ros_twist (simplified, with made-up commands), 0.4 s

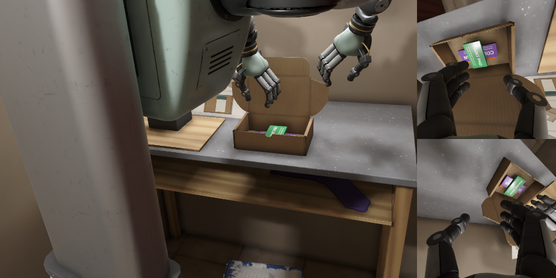R 664 -107 217, 16 38 -91, -71 69 16, 58, tips 0 -41 145, 23 34 147, 0 34 147, -23 34 147. L 592 103 149, 20 -10 -98, 9 99 -8, 64, tips 0 42 145, 23 -40 146, 0 -40 146, -23 -40 146. Base. Camera -403 -446 594, 71 54 -45, 56 -82 -9

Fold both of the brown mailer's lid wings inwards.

right_twist: {linear: {x: 0.024, y: 0.054, z: 0.002}, angular: {x: 0.01, y: -0.10, z: 0.23}}
right_gripper: {position: 0.051}
right_thumb: {thumb_x: 0.000, thumb_y: 0.004, thumb_z: 0.000}
right_index: {index_x: 0.000, index_y: -0.001, index_z: 0.000}
right_middle: {middle_x: 0.000, middle_y: 0.000, middle_z: 0.000}
right_ring: {ring_x: 0.000, ring_y: 0.000, ring_z: 0.000}
left_twist: {linear: {x: 0.008, y: 0.136, z: 0.125}, angular: {x: -0.13, y: -0.35, z: -0.55}}
left_gripper: {position: 0.065}
left_thumb: {thumb_x: 0.000, thumb_y: 0.000, thumb_z: 0.000}
left_index: {index_x: 0.000, index_y: 0.000, index_z: 0.000}
left_middle: {middle_x: 0.000, middle_y: 0.000, middle_z: 0.000}
left_ring: {ring_x: 0.000, ring_y: 0.000, ring_z: 0.000}
cmd_vel: {linear: {x: 0.000, y: 0.000}, angular: {z: 0.000}}
